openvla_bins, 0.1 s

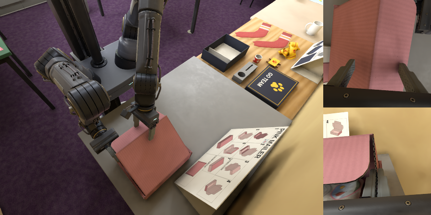R -176 207 693, 66 69 -31, -75 55 -37, 2. L -73 93 689, -10 76 64, -69 -52 50, 80. Base. Camera 832, 2 -55 -83

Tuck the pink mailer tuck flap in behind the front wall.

128 128 128 128 128 128 30 128 127 126 127 125 131 186 128 128 128
